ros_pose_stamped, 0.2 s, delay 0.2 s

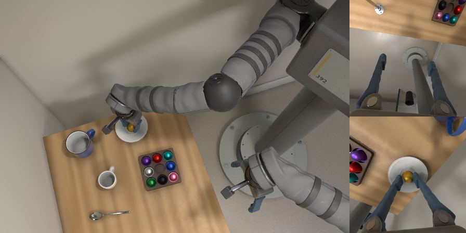R 545 -474 36, 0 0 -100, 20 -98 0, 31. L 491 -24 229, 0 0 -100, -51 -86 0, 124. Camera 757 -86 1228, -27 -23 -94, -66 75 1
right_pose: {position: {x: 0.5449, y: -0.4744, z: 0.0362}, orientation: {x: 0.995, y: 0.099, z: -0.001, w: 0.001}}
right_gripper: {position: 0.0307}
left_pose: {position: {x: 0.4912, y: -0.0243, z: 0.2292}, orientation: {x: 0.965, y: -0.264, z: 0.000, w: 0.000}}
left_gripper: {position: 0.1240}

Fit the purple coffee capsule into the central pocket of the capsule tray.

right_pose: {position: {x: 0.5665, y: -0.4266, z: 0.0803}, orientation: {x: 0.995, y: 0.099, z: -0.001, w: 0.001}}
left_pose: {position: {x: 0.4911, y: -0.0242, z: 0.2292}, orientation: {x: 0.965, y: -0.264, z: 0.000, w: 0.000}}
